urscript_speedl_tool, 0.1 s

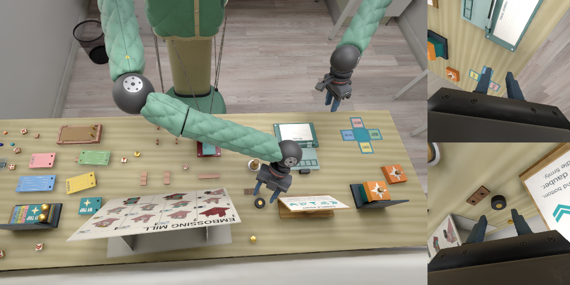R 216 857 186, -21 86 -46, 91 0 -42, 53. L 496 766 528, 20 95 -24, -20 28 94, 32. Base. Camera 1722, 3 91 42, 100 -4 0

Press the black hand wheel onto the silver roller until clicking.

speedl(in_tool([0.002, 0.004, 0.000, 0.04, 0.01, 0.00]), a=5) # right
rq_move(131) # right
speedl(in_tool([0.000, 0.000, 0.000, 0.00, 0.00, 0.00]), a=5) # left
rq_move(180) # left
set_base([0.000, 0.000, 0.00])
